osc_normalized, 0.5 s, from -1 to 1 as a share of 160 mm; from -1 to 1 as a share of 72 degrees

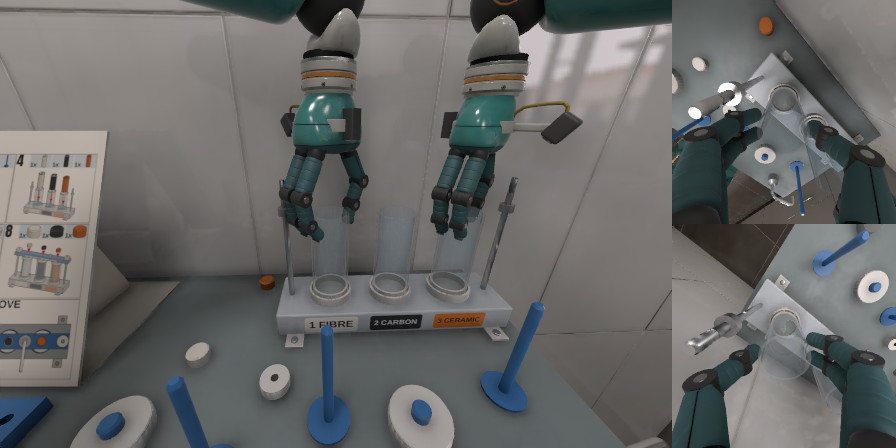R 496 -191 955, 1 0 -100, -65 76 -1, 50, tips 0 -34 146, 12 32 147, -12 33 147. L 496 -11 956, -1 0 -100, 66 -75 0, 49, tips 0 34 146, 12 -32 147, -12 -32 147. Base. Camera 201 -4 1076, 92 -4 -39, -5 -100 0

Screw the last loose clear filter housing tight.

[-0.002, 0.001, 0.001, 0.000, 0.002, 0.569, 0.28, 0.000, 0.016, 0.001, 0.000, -0.016, 0.000, 0.000, -0.014, 0.000, 0.000, 0.000, 0.000, 0.000, 0.000, 0.000, 0.21, 0.000, 0.000, 0.000, 0.000, 0.000, 0.000, 0.000, 0.000, 0.000, 0.000, 0.000, 0.000]
